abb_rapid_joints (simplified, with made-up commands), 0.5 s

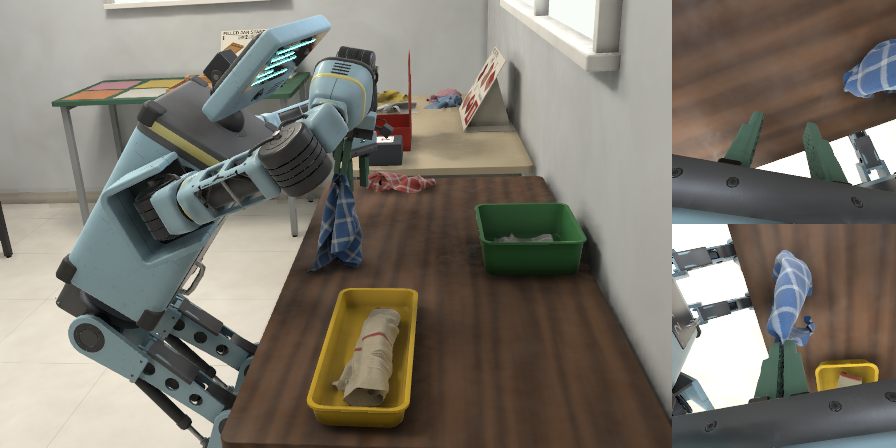R joints 148 27 -77 100 127 -109 -7, 408 -98 235, -19 1 -98, 98 0 -19, 3. L joints 136 37 -78 120 107 -98 51, 417 122 129, 0 -6 -100, -57 -82 5, 45. Torso joints 270. Base. Camera 583 -1496 645, -13 93 -35, 99 11 -6
T_ROB_R: MoveAbsJ [148.4,27.2,-77.3,100.4,126.8,-109.2,-6.8], v10, fine, tool0;
T_ROB_R: g_MoveTo 2.9;
T_ROB_L: MoveAbsJ [136.3,37.1,-77.9,119.7,107.3,-98.3,50.7], v10, fine, tool0;
T_ROB_L: g_MoveTo 44.6;
Set_torso [270.5];
Set_base [0.0,0.0,0.0];

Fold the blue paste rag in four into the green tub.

T_ROB_R: MoveAbsJ [146.0,26.6,-84.5,95.6,117.9,-104.2,-16.2], v150, fine, tool0;
T_ROB_R: g_MoveTo 3.4;
T_ROB_L: MoveAbsJ [137.2,34.0,-79.8,118.7,106.6,-97.4,63.0], v40, fine, tool0;
Set_base [0.1,0.0,0.0];
